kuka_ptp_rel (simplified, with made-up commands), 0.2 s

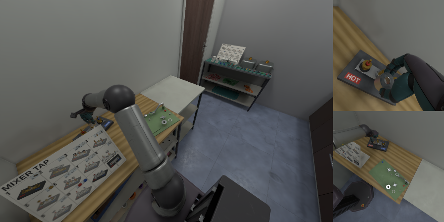R joints 11 46 14 70 6 29 -24, 734 16 165, 0 2 -100, 96 26 1, 36, tips 15 19 124, 24 70 126, 6 71 126, -10 42 56, -22 42 51. Torso joints 685. Base. Camera -4 89 756, 46 -56 -68, -77 -64 0

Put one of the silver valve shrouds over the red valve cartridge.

PTP_REL {A1 -4.96, A2 3.49, A3 -2.47, A4 -5.93, A5 -1.20, A6 1.64, A7 4.26}
GRIP(21.4)
